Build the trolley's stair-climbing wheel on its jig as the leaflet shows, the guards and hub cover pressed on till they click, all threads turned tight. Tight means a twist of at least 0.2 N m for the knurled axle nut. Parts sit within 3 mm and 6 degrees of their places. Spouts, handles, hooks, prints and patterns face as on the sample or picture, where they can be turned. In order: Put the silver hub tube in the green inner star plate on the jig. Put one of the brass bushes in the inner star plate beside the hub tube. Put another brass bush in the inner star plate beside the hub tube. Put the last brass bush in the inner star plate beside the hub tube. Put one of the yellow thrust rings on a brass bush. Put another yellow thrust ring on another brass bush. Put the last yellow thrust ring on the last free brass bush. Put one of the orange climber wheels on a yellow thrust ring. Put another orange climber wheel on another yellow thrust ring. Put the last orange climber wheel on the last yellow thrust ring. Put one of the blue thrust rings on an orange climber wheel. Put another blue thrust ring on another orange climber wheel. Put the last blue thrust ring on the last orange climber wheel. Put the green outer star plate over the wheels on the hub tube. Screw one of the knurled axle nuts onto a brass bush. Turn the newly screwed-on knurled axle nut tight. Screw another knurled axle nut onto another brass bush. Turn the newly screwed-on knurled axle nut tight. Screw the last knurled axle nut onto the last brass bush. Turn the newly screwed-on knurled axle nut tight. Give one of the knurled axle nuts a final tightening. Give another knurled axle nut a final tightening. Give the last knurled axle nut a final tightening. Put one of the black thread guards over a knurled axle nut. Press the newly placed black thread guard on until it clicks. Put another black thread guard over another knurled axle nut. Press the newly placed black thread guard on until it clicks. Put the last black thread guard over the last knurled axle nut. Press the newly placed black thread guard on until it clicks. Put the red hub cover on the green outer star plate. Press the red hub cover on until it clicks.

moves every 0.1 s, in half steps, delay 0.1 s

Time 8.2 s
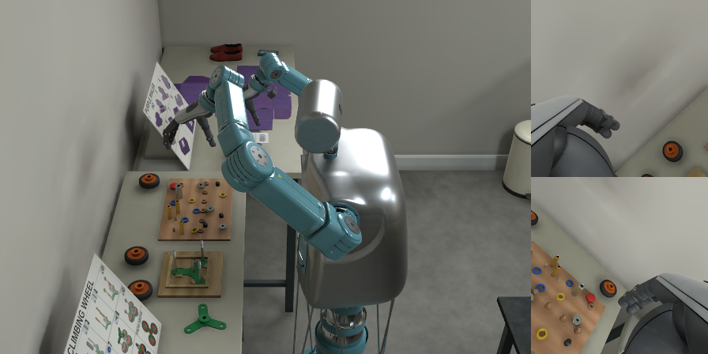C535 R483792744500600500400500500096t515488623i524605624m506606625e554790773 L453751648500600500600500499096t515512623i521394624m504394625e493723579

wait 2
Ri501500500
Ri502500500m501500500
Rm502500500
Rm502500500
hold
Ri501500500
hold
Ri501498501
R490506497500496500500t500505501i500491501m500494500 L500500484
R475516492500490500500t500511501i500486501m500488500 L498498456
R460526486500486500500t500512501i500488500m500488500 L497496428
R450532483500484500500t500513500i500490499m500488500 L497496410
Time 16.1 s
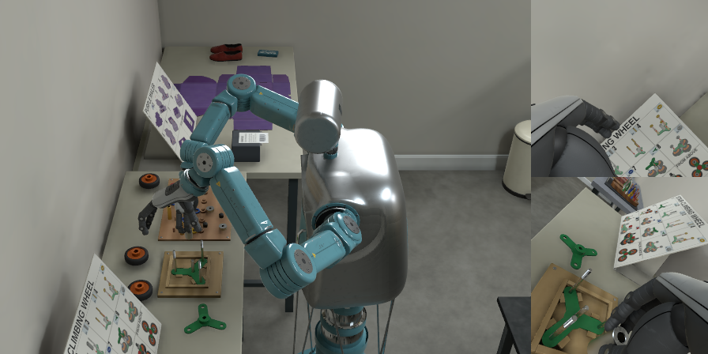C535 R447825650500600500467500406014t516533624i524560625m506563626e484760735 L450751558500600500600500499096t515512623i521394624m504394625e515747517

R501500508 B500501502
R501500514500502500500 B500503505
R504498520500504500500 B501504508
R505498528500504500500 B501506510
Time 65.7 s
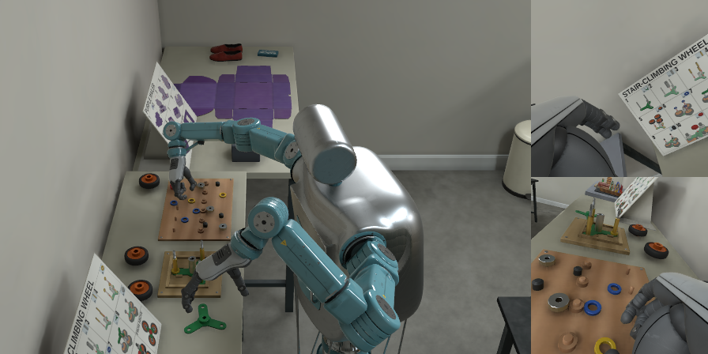C535 R441853721539590484461500408021t517522606i517572607m506543574e491793728 L479751502500600500596500529096t515512623i521394624m504394625e554747483

R506530497
R502522500
R500512500
hold
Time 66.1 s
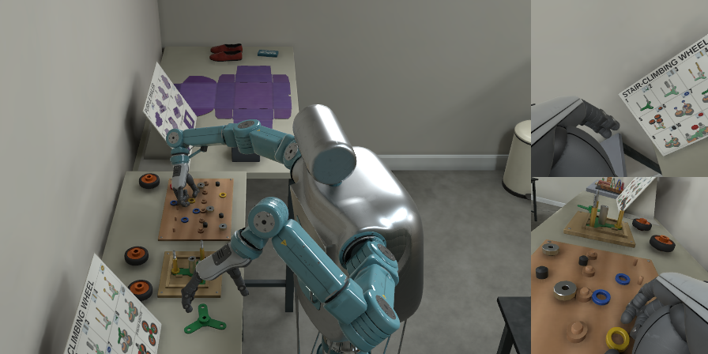C535 R441858721539590483461500408020t517522606i517572607m506543574e491795727 L479751502500600500596500529096t515512623i521394624m504394625e554747483

hold
Rt500505501i500496501
hold
Ri500495500
Rt500503500i501495500
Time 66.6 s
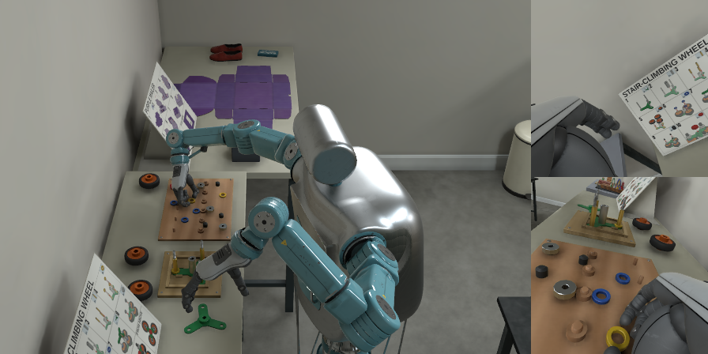C535 R441857721539591483461500408015t517525607i517568608m506543574e491795727 L479751502500600500596500529096t515512623i521394624m504394625e554747483

Ri501495500
Rt500502500i501495500
Rt500503500i500495500
Rt499500500i500499500
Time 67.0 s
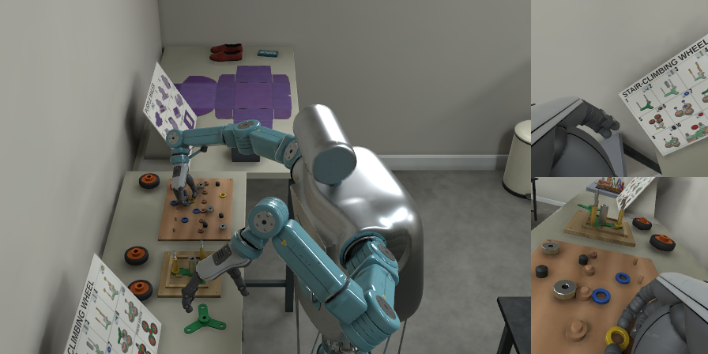C535 R441857721539591483461500408011t518527607i518563608m506543574e491795727 L479751502500600500596500529096t515512623i521394624m504394625e554747483

Rt500501499i500498499m500500499
Rt500503498i501497497m500500497
R500494500
R500476498t500505499i501494498m500500497
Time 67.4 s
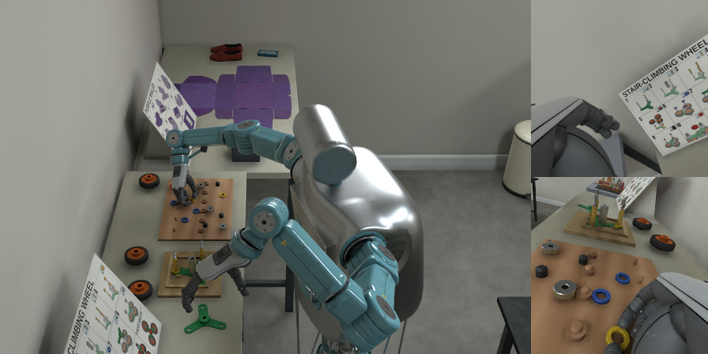C535 R441857721539591483461500408010t518528606i518563607m506543572e491795727 L479751502500600500596500529096t515512623i521394624m504394625e554747483

R503462486t499502499i500496499m500500497
R506454461500502500500i500497500m500500497
R510454435500504500500m500500497
R514454414500504500500t500502498m500500497
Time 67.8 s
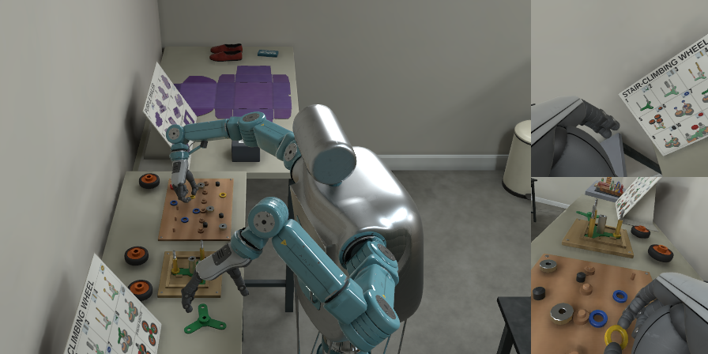C535 R442848713539591484460500408009t517528607i518562608m506543568e497788733 L479751502500600500596500529096t515512623i521394624m504394625e554747483

R517458402500504500500i500496499
R516462398498504500500t501503498i501496498m500501498
R516464398498504500500t500504498i501495498m500501498
R516466398498504500500m500501498
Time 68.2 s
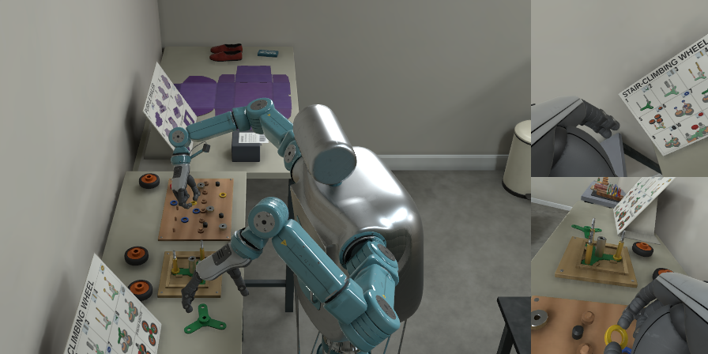C535 R446840692539591483458501409009t518529607i518562608m506544566e502779736 L479751502500600500596500529096t515512623i521394624m504394625e553747483

R516470396498504500500t500505497i501494498m500501498
R516472396498504500500m500501498
R516472396498504500500
R516474394498504500500
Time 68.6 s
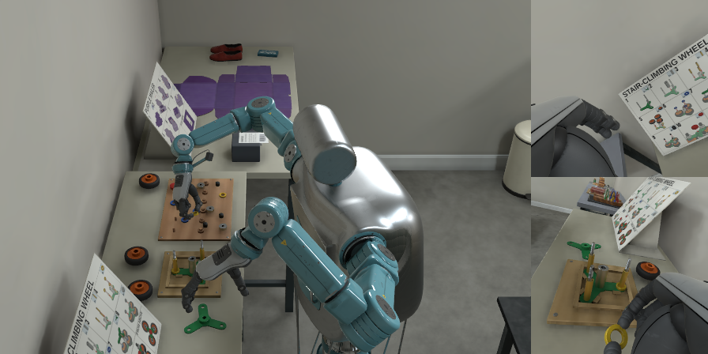C535 R449834670538591482456501410010t518529607i518562608m506545563e501780736 L479751502500600500596500529096t515512623i521394624m504394625e553747483

R516476394498504500500
R516478394498504500500e466534477
R516480394500504500500
R516484394500504500500t499503497i500495498
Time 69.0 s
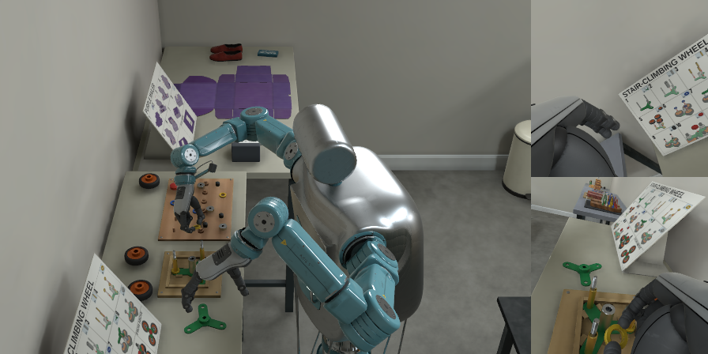C535 R453829647537591481453500411010t518529607i518562608m506545563e493788731 L479751502500600500596500529096t515512623i521394624m504394625e554747483

R518490396500504500500t499502497i500497499
R517494400498504500500m500499501
R514504414498506500500t499501498
R510518437m500499502
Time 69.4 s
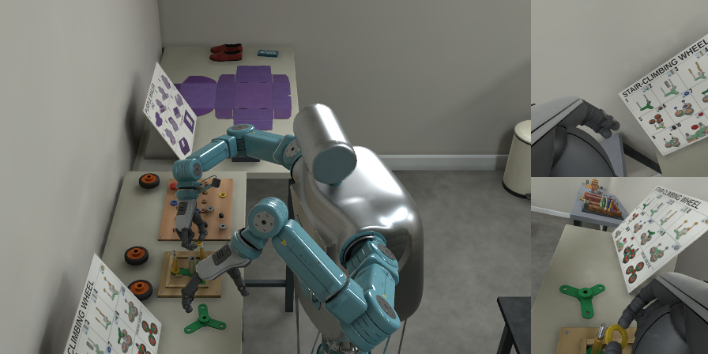C535 R456828626537591480451500413010t517529607i518563608m506545564e483798720 L479751502500600500596500529096t515512623i521394624m504394625e554747483

R506520461m500499502
R502510484m500500502
R502502496500502500500
hold
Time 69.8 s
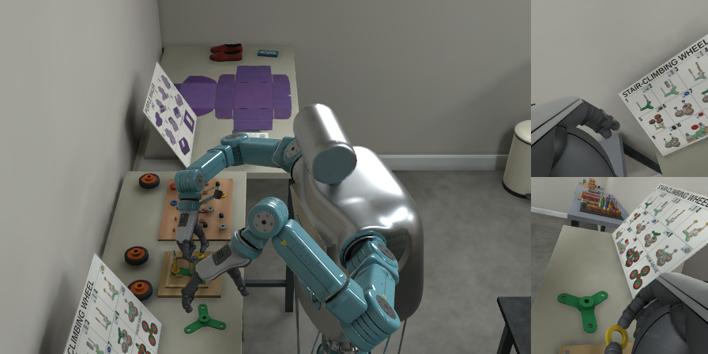C535 R457831621537591479450500414010t517529607i518563608m506544566e481800717 L479751502500600500596500529096t515512623i521394624m504394625e554747483

hold
hold
R500502502511500505500
R500502502521500510500
R500500500525500512500
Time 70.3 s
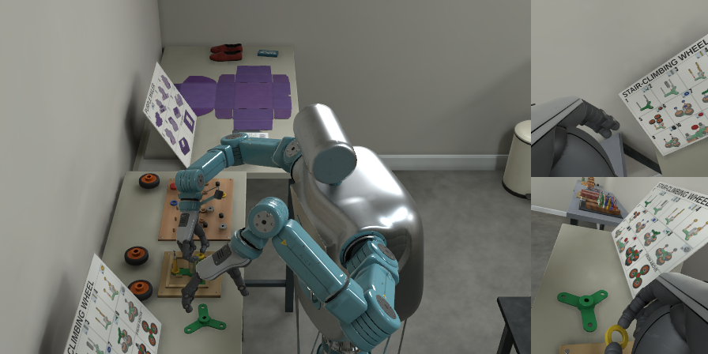C535 R457831621535592484449504414010t517529607i518563608m506544566e479800715 L479751502500600500596500529096t515512623i521394624m504394625e554747483

R498498498525500512500
R498500500525500512500
R500500500523500512500
R500500500515500509500
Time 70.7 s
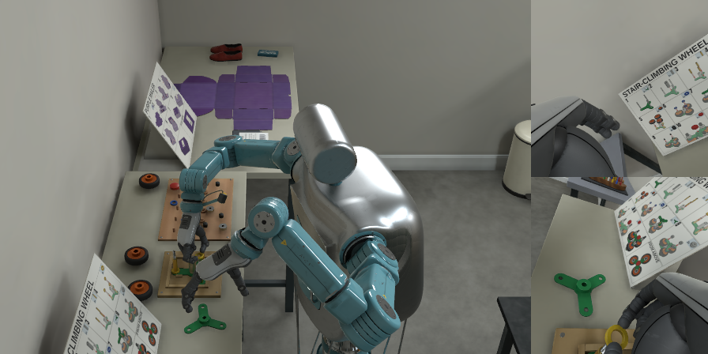C535 R457831622527596501449515416010t517529607i518563608m506544566e474799709 L479751502500600500596500529096t515512623i521394624m504394625e554747483

hold
hold
R500508498
R502518498
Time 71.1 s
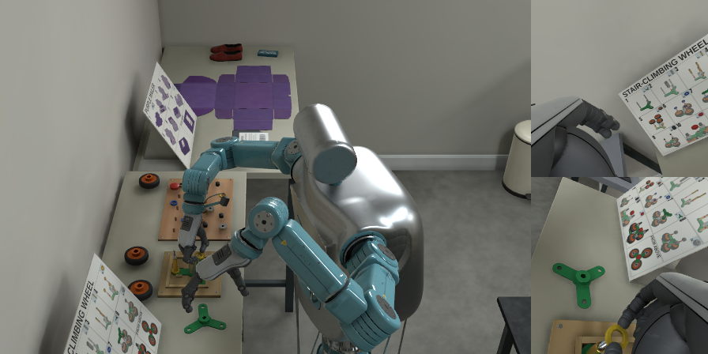C535 R456831622524597505448517416010t517529607i518563608m506544566e473799709 L479751502500600500596500529096t515512623i521394624m504394625e554747483

R502524498
R500524500
R500530500
R500534500
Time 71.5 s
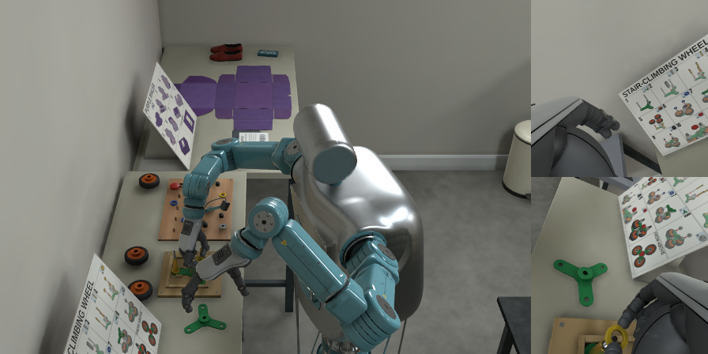C535 R457836622524597505448517416010t517529607i518563608m506544566e474801709 L479751502500600500596500529096t515512623i521394624m504394625e554747483

R500534500
R500530500
R500530500
R500532500
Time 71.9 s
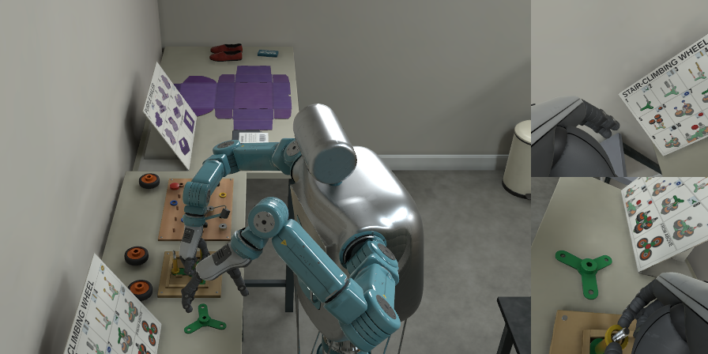C535 R456842622524597505448517416010t517529607i518563608m506544566e475803709 L479751502500600500596500529096t515512623i521394624m504394625e554747483

R500540500
R500546500
R500542500e506508501
R500532502
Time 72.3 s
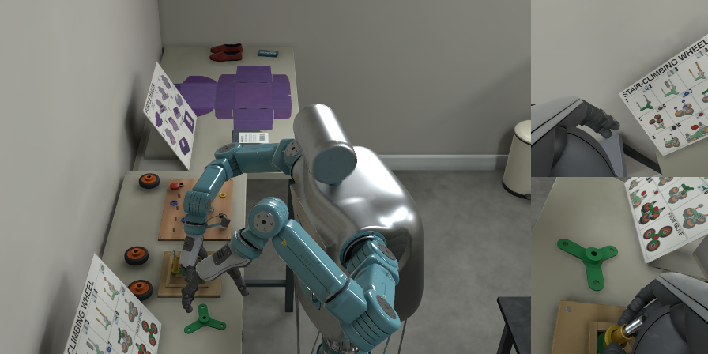C535 R457852622524597505448517416010t517529607i518563608m506544566e477807709 L479751502500600500596500529096t515512623i521394624m504394625e554747483

R500518502500500500500
hold
Rt500503498i500498501
hold
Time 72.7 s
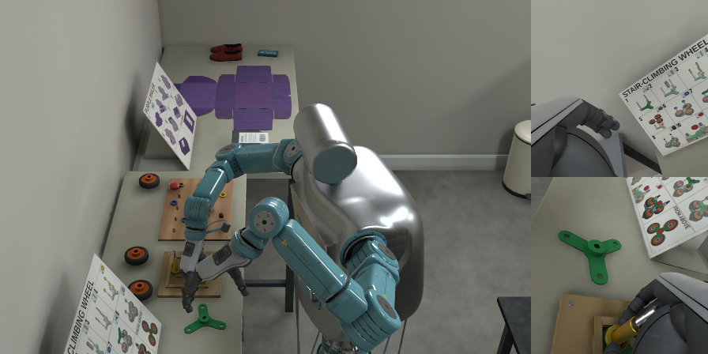C535 R456855622524597505448517416010t517528607i518562606m506544566e478807709 L479751502500600500596500529096t515512623i521394624m504394625e554747483

R502502502t500504497i500497500m500500498
R500488502t500505497i500496500
R500470502m500500497
R500456500t500504497
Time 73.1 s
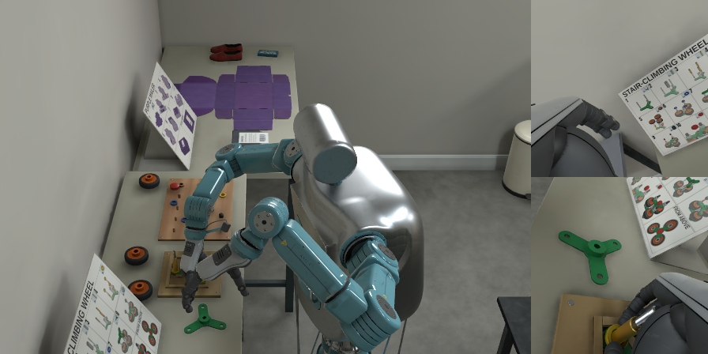C535 R456853622524597505448517416009t517529607i518563608m506544564e477806710 L479751502500600500596500529096t515512623i521394624m504394625e554747483

R502454500t500501498i501496499
R500452498i501497499m500500501
R500454500m500500503
R500454500
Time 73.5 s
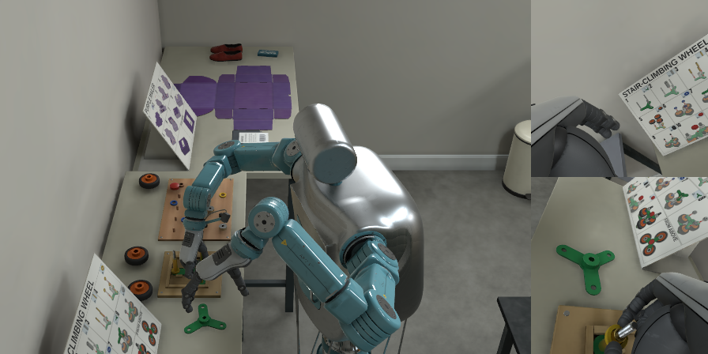C535 R457843622524597505448517416010t518529606i518563608m506544564e475802709 L479751502500600500596500529096t515512623i521394624m504394625e554747483

R500456500
R500456500
R500458500
R500474500
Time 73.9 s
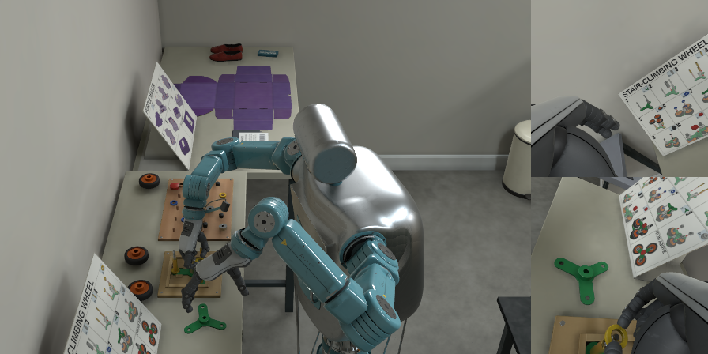C535 R456833622524597505448517416010t518529606i518563608m506544566e473799709 L479751502500600500596500529096t515512623i521394624m504394625e554747483

hold
hold
hold
R500508500496500502500
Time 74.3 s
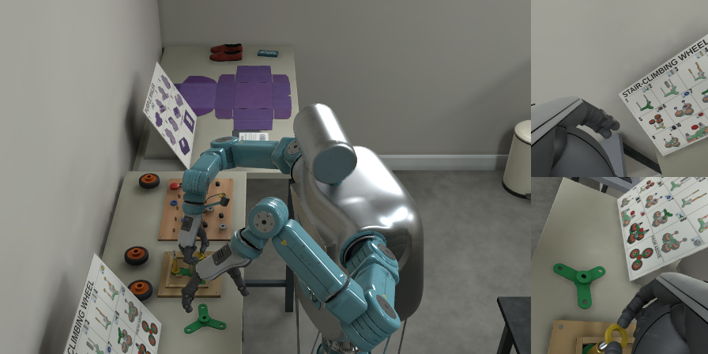C535 R456831622524597505448517416010t518529606i518563608m506544566e473798708 L479751502500600500596500529096t515512623i521394624m504394625e554747483

R500516500492500505500
R500522500492500505500
R500524500
R500530500
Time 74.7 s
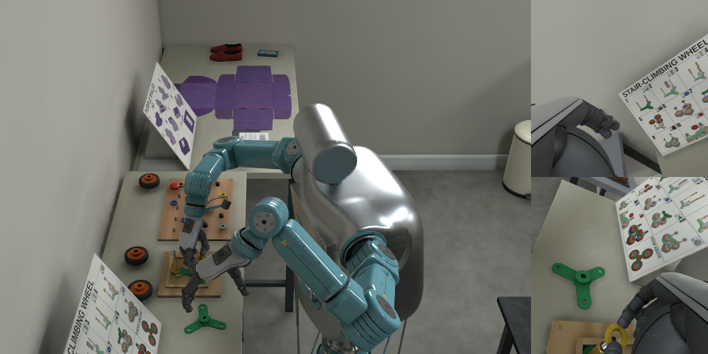C535 R456835622522598501448512416010t518529606i518563608m506544566e475800711 L479751502500600500596500529096t515512623i521394624m504394625e554747483

R500534500
R500534500
R500532502
R500530500
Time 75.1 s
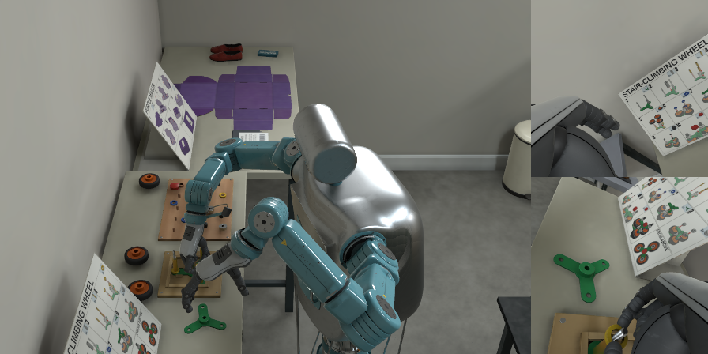C535 R456842622522598501448512416010t518529606i518563608m506544566e477803711 L479751502500600500596500529096t515512623i521394624m504394625e554747483

R500532500
R500540500
R500548500
R500542500
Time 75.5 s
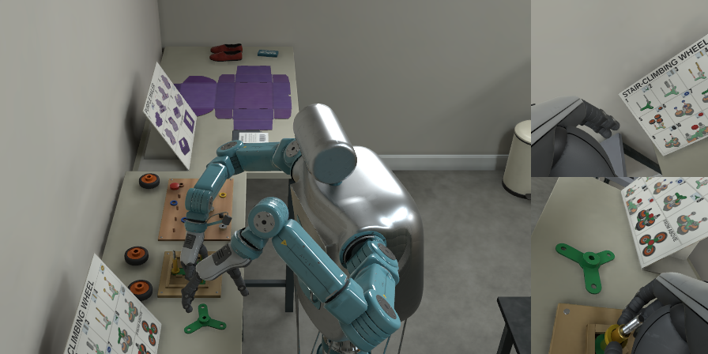C535 R456851622522598501448513416010t518529606i518563608m506544566e479806711 L479751502500600500596500529096t515512623i521394624m504394625e554747483

R500532500
R500518500
hold
Ri500497500
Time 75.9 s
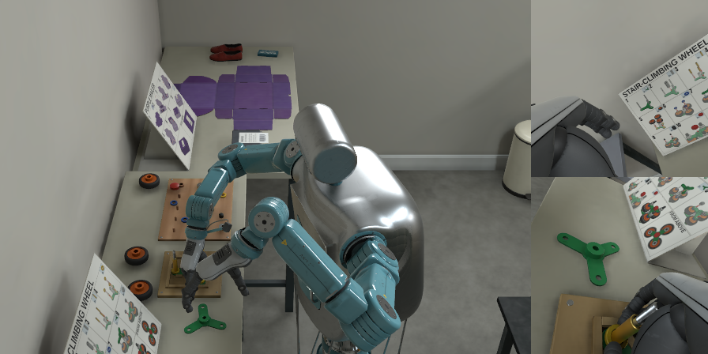C535 R456855622521598501448512416010t518529607i518562607m506544566e480808711 L479751502500600500596500529096t515512623i521394624m504394625e554747483

Rt500503498i500496499
Rt500502499i500497500m500500499
Rt500501500i500499500m500500499
Rt500499499i500501500m500500501
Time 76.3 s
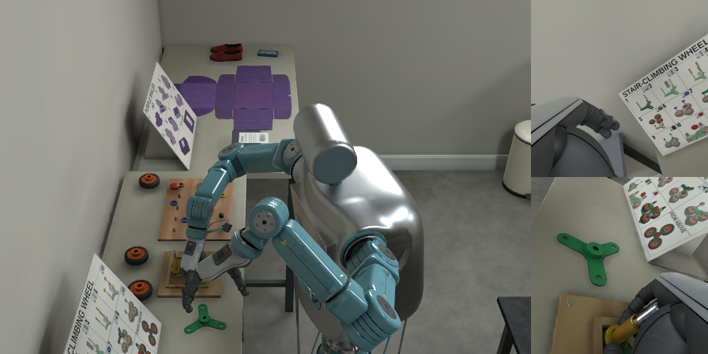C535 R456855621521598501448512416009t518529607i518562607m506544565e480808711 L479751502500600500596500529096t515512623i521394624m504394625e554747483

Rt500498499i500502500m500500501
R500500502t500497500i500503501
R500478502500498498500t500497500i500504501
R500450502498496498500t499495500i499508501m500500501
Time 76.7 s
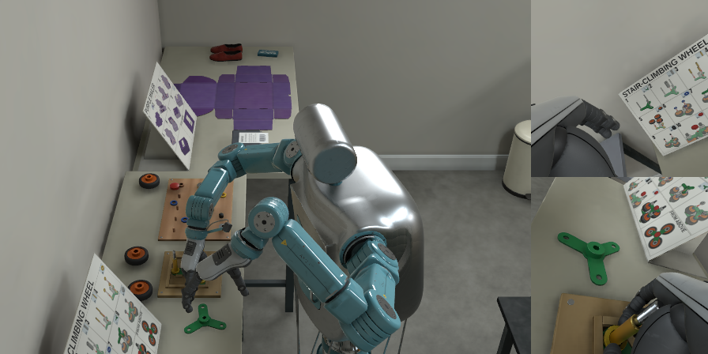C535 R456853622522598501448512415014t518526607i518565607m506544566e479807711 L479751502500600500596500529096t515512623i521394624m504394625e554747483

R501424508498492498500m500499504
R500406516496490496500t499498500m500499505
R501400528495488494500i499502500m500500505e494448525
R500402544495488494500m500500504
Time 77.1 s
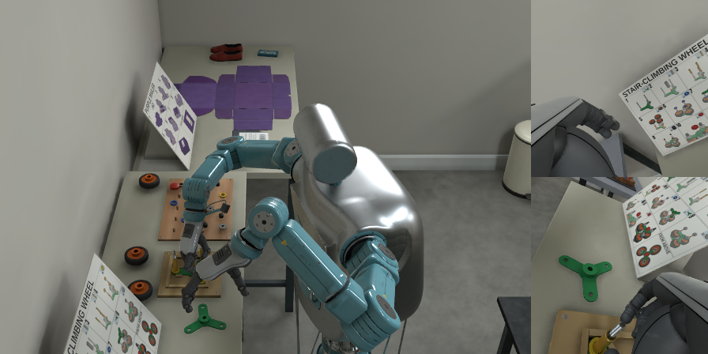C535 R456835625524597499454511412020t517522607i517571607m506543571e478799715 L479751502500600500596500529096t515512623i521394624m504394625e554747483

R502414562496488496500m500500503
R503426578496488496500
R505446592495488494500
R504464602495488494500
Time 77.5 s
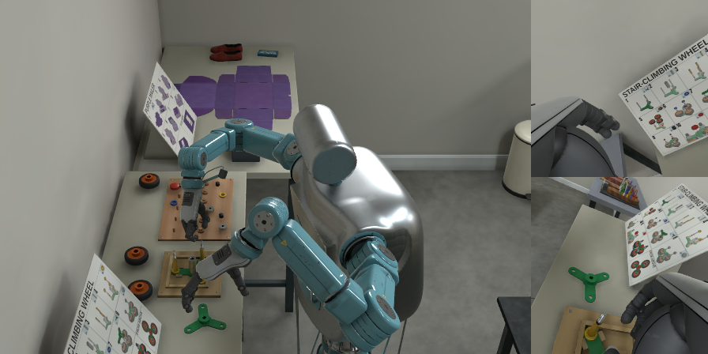C535 R457820638526597498462509408020t517522607i517571607m506543574e482790722 L479751502500600500596500529096t515512623i521394624m504394625e554747483

R504484608495488494500
R504496608495488494500
R504508608497488494500
R504516608497488494500
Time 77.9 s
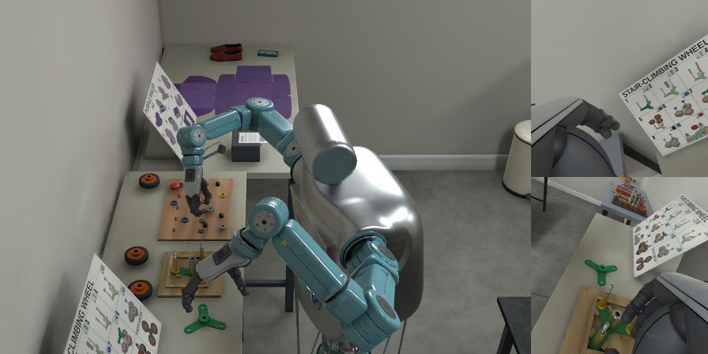C535 R458817664530595497471506405020t517522607i517571607m506543574e502776736 L479751502500600500596500529096t515512623i521394624m504394625e554747483

R506524608497488494500
R506530608497488494500
R504534606497488494500
R504538602497488494500
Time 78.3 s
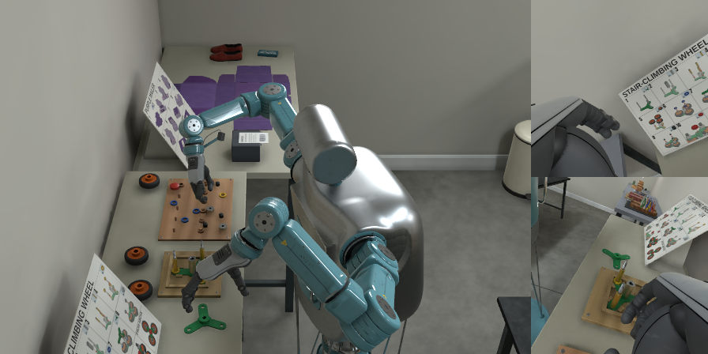C535 R460823687534594497479504402020t517522607i517571607m506543574e510767739 L479751502500600500596500529096t515512623i521394624m504394625e554747483

R505542600497488494500
R505544600498488496500
R503548600498488496500
R503552598497488494500
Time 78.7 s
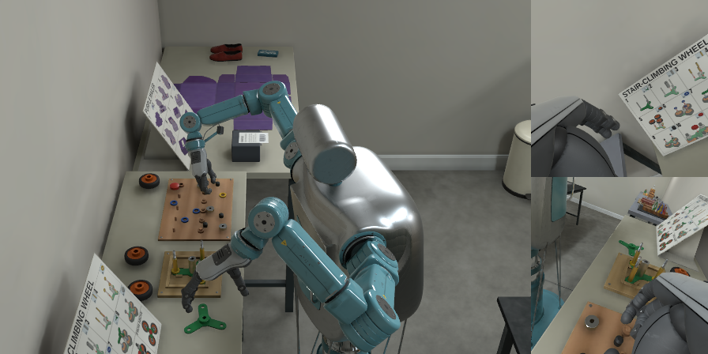C535 R461832709537593497487502401020t517522607i517571607m506543574e510768739 L479751502500600500596500529096t515512623i521394624m504394625e554747483

R504554590499486494500
R504554582499486494500
R502548566499488494500
R501540548500488496500
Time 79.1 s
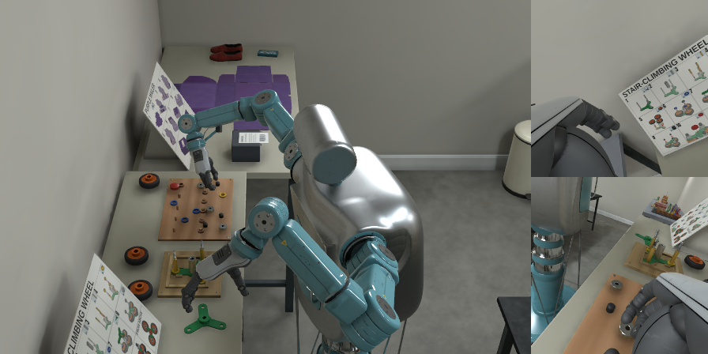C535 R462843726541591498496500400020t517522607i517571607m506543574e504777737 L479751502500600500596500529096t515512623i521394624m504394625e554747483

R498524524500492498500
R499510506
hold
hold
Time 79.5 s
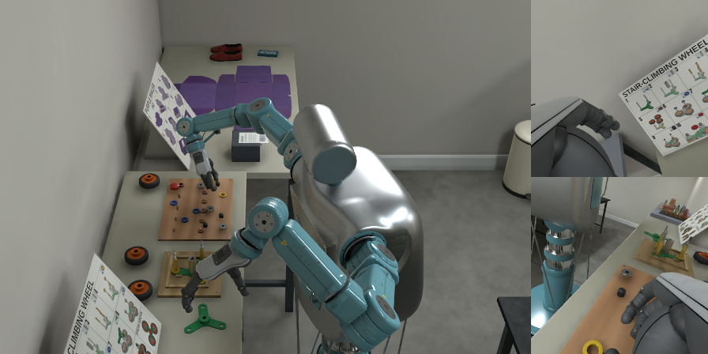C535 R462846729542591499499500400020t517522607i517571607m506543574e501781736 L479751502500600500596500529096t515512623i521394624m504394625e554747483

R516520500
R532542499
R528546499
R516540500
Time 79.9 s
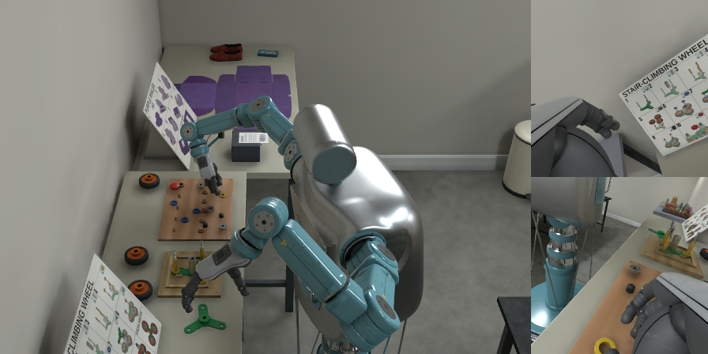C535 R467853729542591500499500400020t517522607i517571607m506543574e503780737 L479751502500600500596500529096t515512623i521394624m504394625e554747483

R506532501
R502522500
hold
R500504500
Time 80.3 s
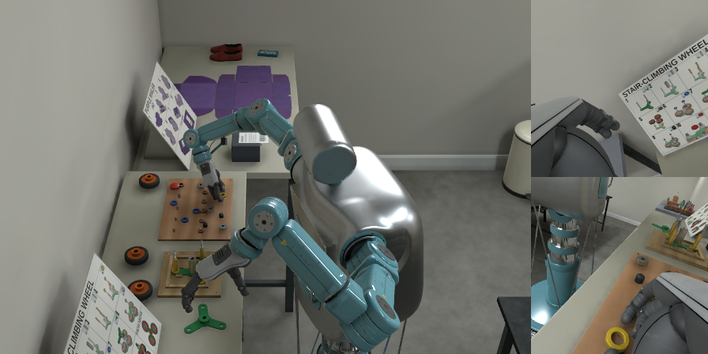C535 R468857729542591499499500400020t517522607i517571607m506543574e502782736 L479751502500600500596500529096t515512623i521394624m504394625e554747483

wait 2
Rt500503500i500498500
Rt500505500i500495500
hold
Ri500495500
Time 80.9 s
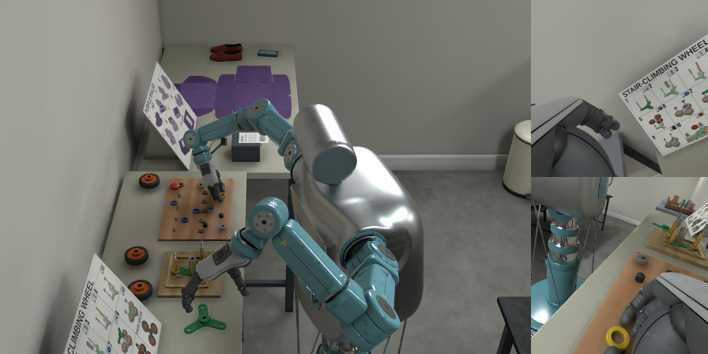C535 R467858730542591500499500400014t517526606i517568607m506543574e502782736 L479751502500600500596500529096t515512623i521394624m504394625e554747483

Rt500502500i501495500
Ri501495500
Rt500502500i500495500
Rt500499500i500499500
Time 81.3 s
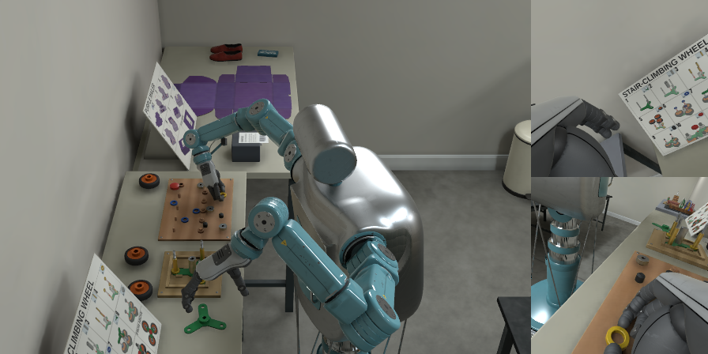C535 R467858729542591500499500400011t518527606i518563608m506543574e502782736 L479751502500600500596500529096t515512623i521394624m504394625e554747483

Rt500502499i500498499m500500498
Rm500500497
R500498500t500504499i501496499m500500497
R500486500t500502499i501497499m500500497
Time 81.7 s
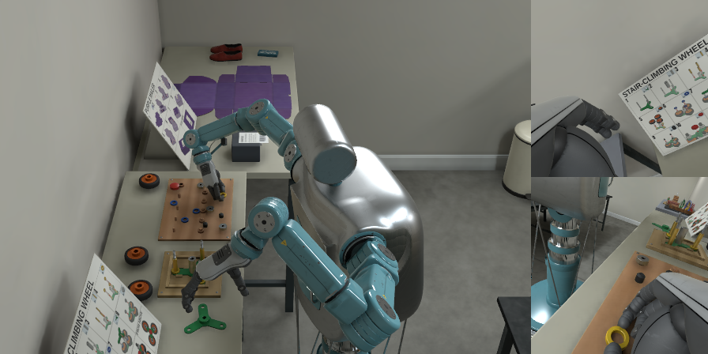C535 R468857729542591500499500400010t518528606i518564608m506544571e502782736 L479751502500600500596500529096t515512623i521394624m504394625e554747483

R500472496500498500500m500500497
R498460476500488500500m500500497
R493454452500478500500
R491456429500472500500
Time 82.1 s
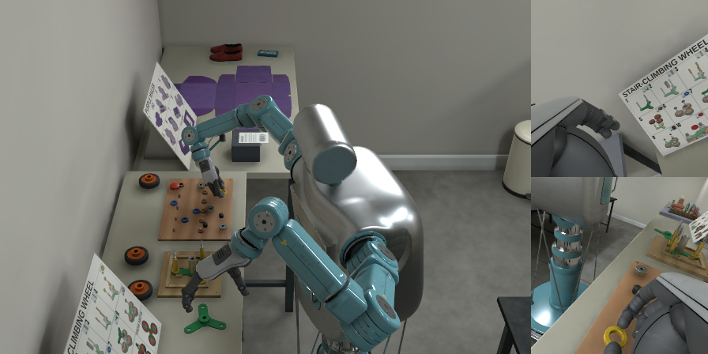C535 R467850725542591503508500400010t518528606i518563608m506544568e504778737 L479751502500600500596500529096t515512623i521394624m504394625e554747483

R490460413500472498500
R489464403500474498500
R489466401498474500500
R489468401498472500500
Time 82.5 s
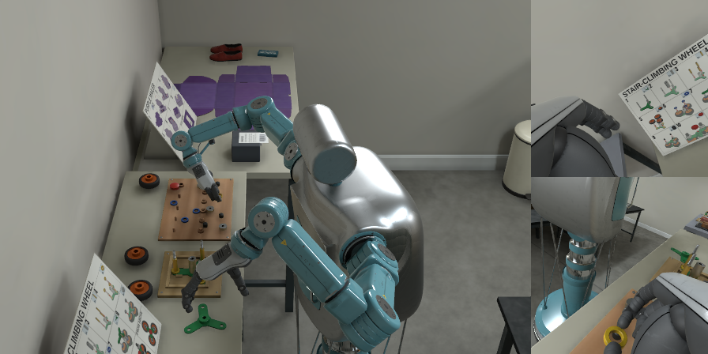C535 R464842705541591512528500404010t518528606i518563608m506544568e500781736 L479751502500600500596500529096t515512623i521394624m504394625e554747483

R488472399500472500500e455532474
R488474397500474500500
R488474397498474500500
R488478399498474498500
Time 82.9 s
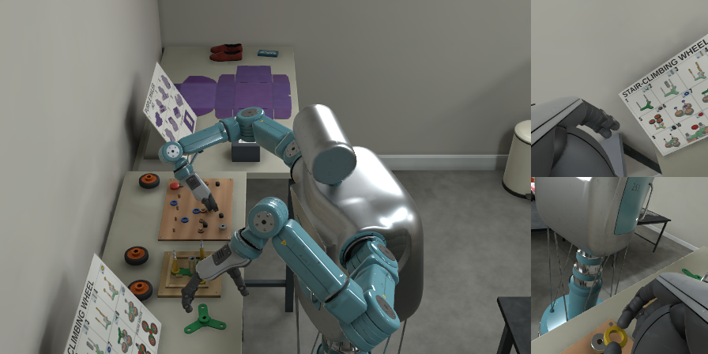C535 R462836684537591520547501412010t518528606i518563608m506544568e490788729 L479751502500600500596500529096t515512623i521394624m504394625e554747483

R488480399500474498500
R488480397500472500500
R488482397498472500500e434518422
R491484400498474500500e437494424
